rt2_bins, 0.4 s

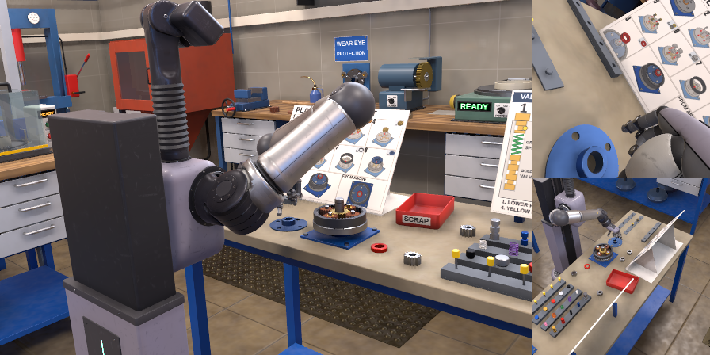R 402 6 851, 0 0 -100, 97 26 -1, 59, tips 13 -11 103, 13 85 105, 5 37 63, -8 34 56. Base. Camera -599 -863 1268, 71 66 -24, 67 -74 -6

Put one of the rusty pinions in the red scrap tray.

0 129 121 153 126 129 126 139 128 142 129 127 116 129 128 128 128 128 128 128 128 128 128
